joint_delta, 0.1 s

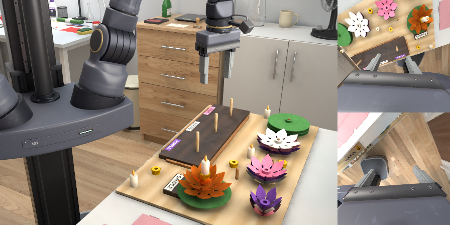R joints 9 8 -10 96 -19 70 -14, 395 -392 283, 0 0 -100, 0 -100 0, 110. L joints 8 3 -10 107 -20 65 -5, 353 371 261, -1 0 -100, 10 -100 0, 70. Torso joints 511. Base. Camera 1106 -193 585, -79 44 -42, 49 87 0

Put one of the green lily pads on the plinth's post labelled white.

L555535457480515452433463 B500500500
